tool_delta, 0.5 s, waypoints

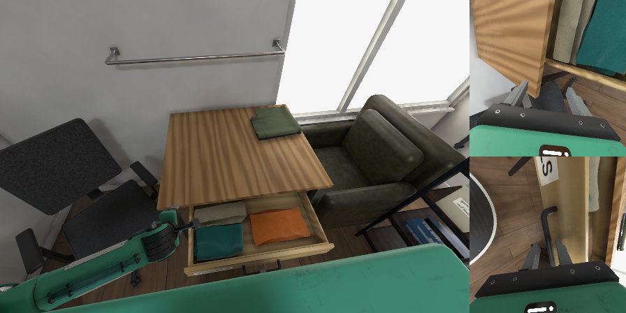R 106 828 120, -10 68 72, -9 -73 68, 33. L -217 675 274, -8 78 62, 12 62 -78, 81. Base. Head -9 49. Camera 1547, 0 75 66, 100 0 0

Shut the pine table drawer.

R499500511497500500499 L500500500 B500500500 E500500
